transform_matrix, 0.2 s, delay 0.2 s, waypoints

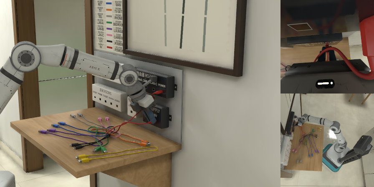R 707 267 84, 39 31 -86, 62 -78 0, 10. Base. Camera 754 -1305 564, -6 97 -23, 100 6 0
matrix: 0.674 0.625 0.394 0.707 0.541 -0.781 0.311 0.267 0.503 0.004 -0.865 0.084; gripper: 0.010
base: 0.000 0.000 0.000

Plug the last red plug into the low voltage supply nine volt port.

matrix: 0.669 0.623 0.405 0.709 0.541 -0.782 0.310 0.268 0.509 0.012 -0.860 0.083; gripper: 0.000
